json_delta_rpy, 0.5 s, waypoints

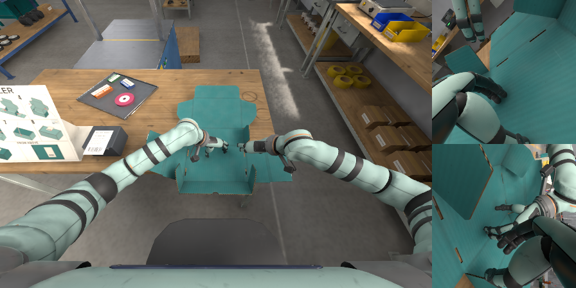R 433 -126 886, 58 1 -81, -2 100 0, 33, tips 13 16 104, 17 62 105, 4 62 105. L 447 -1 814, 1 0 -100, -33 94 -1, 62, tips 12 -2 104, 17 -76 105, 3 -76 105. Base. Head 0 52. Camera 107 -1 1403, 55 0 -84, 0 -100 0

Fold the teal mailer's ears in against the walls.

{"right": {"position": {"x": 2.3, "y": -0.1, "z": 8.2}, "rotation": {"roll": 0.0, "pitch": 0.3, "yaw": 0.0}, "grip": 0.40, "thumb": {"thumb_x": 0.1, "thumb_y": 0.5, "thumb_z": 0.0}, "index": {"index_x": 0.0, "index_y": -1.1, "index_z": 0.0}, "middle": {"middle_x": 0.1, "middle_y": -0.1, "middle_z": 0.0}}, "left": {"position": {"x": -1.0, "y": 1.2, "z": -7.3}, "rotation": {"roll": 0.1, "pitch": 0.3, "yaw": -0.1}, "grip": 0.76, "thumb": {"thumb_x": 1.5, "thumb_y": -1.5, "thumb_z": 0.5}, "index": {"index_x": 0.9, "index_y": 0.0, "index_z": 0.0}, "middle": {"middle_x": 1.1, "middle_y": -1.0, "middle_z": 2.0}}, "base": {"forward": 0.0, "left": -0.1, "turn_left": 0.0}, "head": {"pan": -0.2, "tilt": -0.2}}
